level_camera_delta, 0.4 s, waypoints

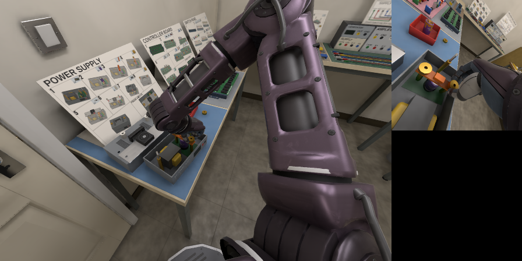R -17 398 349, 0 100 0, 65 0 76, 18, tips 14 24 104, 20 54 105, 5 54 105, -8 36 47, -18 35 43. Base. Head -31 46. Camera 482, 0 72 70, 100 0 0

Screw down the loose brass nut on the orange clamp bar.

R500491500500410501506t500497500i500504500m500503500r500500500l500500500 B500500500
